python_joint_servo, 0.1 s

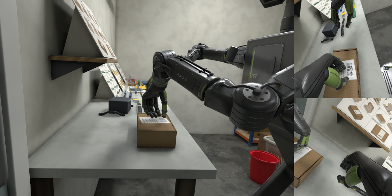R joints 108 66 -120 129 32 -53 86, 489 -225 994, 28 9 -96, 96 5 28, 26, tips 15 26 125, 21 68 125, 4 67 125, -13 68 122, -27 69 110. L joints 62 16 -55 85 70 -85 -1, 484 -12 947, -24 8 -97, -46 87 18, 24, tips 15 -28 124, 21 -67 125, 4 -66 125, -13 -67 122, -27 -69 109. Torso joints 433. Base. Camera 592 681 1144, -7 -98 -19, -100 6 5
right.servo_j([1.892, 1.146, -2.097, 2.253, 0.556, -0.921, 1.501])
right.gripper.move(0.026)
right.move_thumb(0.015, 0.026, 0.125)
right.move_index(0.021, 0.068, 0.125)
right.move_middle(0.004, 0.067, 0.125)
right.move_ring(-0.013, 0.068, 0.122)
right.move_little(-0.027, 0.069, 0.110)
left.servo_j([1.086, 0.273, -0.961, 1.484, 1.221, -1.490, -0.025])
left.gripper.move(0.024)
left.move_thumb(0.015, -0.028, 0.124)
left.move_index(0.021, -0.067, 0.125)
left.move_middle(0.004, -0.066, 0.125)
left.move_ring(-0.013, -0.067, 0.122)
left.move_little(-0.027, -0.069, 0.109)
torso.move(0.433)
base.move(0.000, 0.000, 0.000)

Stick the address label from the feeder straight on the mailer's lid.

right.servo_j([1.891, 1.147, -2.097, 2.253, 0.555, -0.921, 1.501])
right.gripper.move(0.027)
right.move_ring(-0.013, 0.067, 0.121)
left.servo_j([1.064, 0.289, -0.965, 1.578, 1.209, -1.505, 0.043])
left.move_index(0.021, -0.066, 0.125)
left.move_middle(0.004, -0.067, 0.126)
